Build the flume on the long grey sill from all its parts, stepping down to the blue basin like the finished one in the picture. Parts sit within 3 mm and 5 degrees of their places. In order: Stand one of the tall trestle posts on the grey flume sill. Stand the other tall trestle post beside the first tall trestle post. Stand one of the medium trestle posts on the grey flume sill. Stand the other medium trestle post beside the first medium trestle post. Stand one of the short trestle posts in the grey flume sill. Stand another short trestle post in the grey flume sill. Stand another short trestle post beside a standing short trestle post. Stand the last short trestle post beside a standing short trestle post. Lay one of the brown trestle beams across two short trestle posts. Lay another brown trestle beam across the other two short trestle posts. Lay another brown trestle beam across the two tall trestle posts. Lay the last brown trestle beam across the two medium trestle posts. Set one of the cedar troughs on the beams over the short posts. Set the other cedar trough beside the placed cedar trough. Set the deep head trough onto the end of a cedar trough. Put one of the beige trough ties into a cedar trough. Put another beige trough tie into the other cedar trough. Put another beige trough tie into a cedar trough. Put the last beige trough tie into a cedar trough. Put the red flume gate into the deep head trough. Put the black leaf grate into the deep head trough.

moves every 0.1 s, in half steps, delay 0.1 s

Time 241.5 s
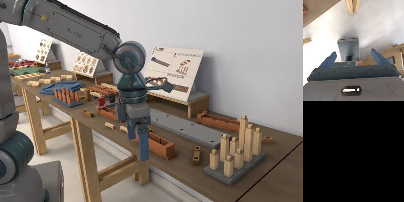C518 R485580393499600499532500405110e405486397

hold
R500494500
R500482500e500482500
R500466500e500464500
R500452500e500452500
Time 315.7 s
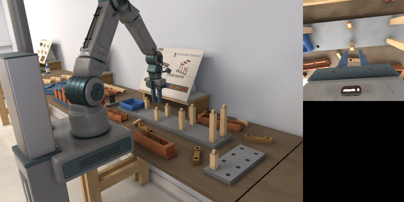C518 R503602558501600500565499424032e461478515

R547466393499500501506
R551480383
R553486380
R552488378500500500500
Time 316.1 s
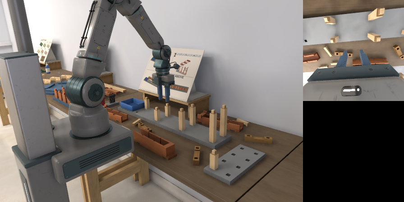C518 R512597535500600499565499424038e462473501

R551490380
R551492380
R551494380
R552498378
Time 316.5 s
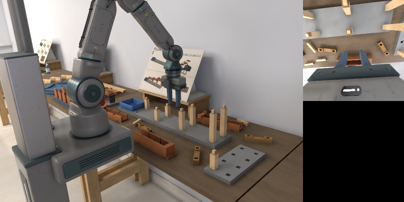C518 R522595510500600500566500424038e465472492

R552502378
R552506378
R551508380
R551512380
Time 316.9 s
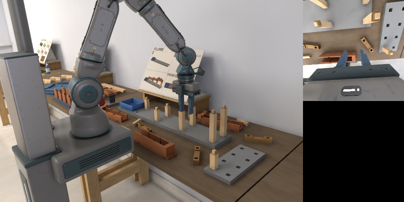C518 R532596486500600500566500424038e472473485

R551514380
R552516381
R549518381
R547528387
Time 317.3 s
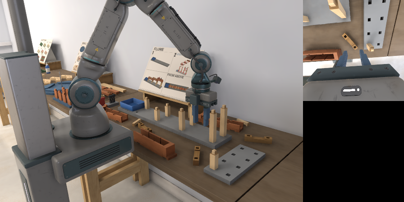C518 R542599461500600500566500424038e482477476

R543540397
R531550430
R515550467
R504540493
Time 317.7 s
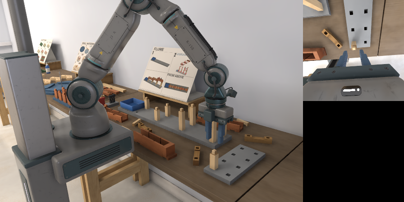C518 R548608446499600500566500424038e493485469

R499526501
R500514500
R499508501
hold
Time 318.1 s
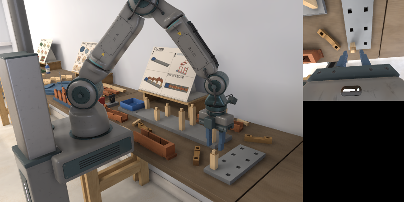C518 R548612446500600500566500424038e495487469

hold
hold
R499516501
R497534503499500501500
R497544503
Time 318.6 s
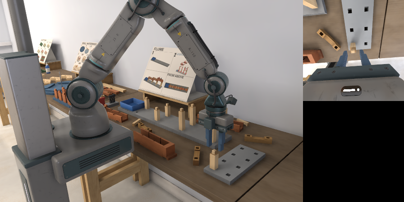C518 R548614446500600500566500424038e497488468

R499542501
R499532499
R500522500
R501512501
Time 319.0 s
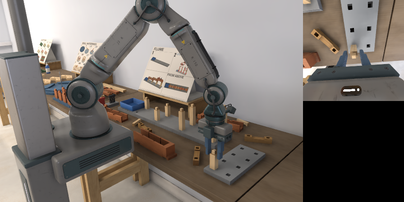C518 R548622446499600499565500424038e501492468

R500508500
hold
R500500500
R500498500500500500472
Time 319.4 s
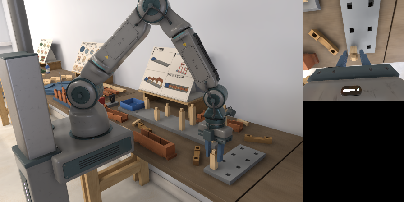C518 R548623447499600499566500424038e502492467

R500500500
R500500500
hold
hold
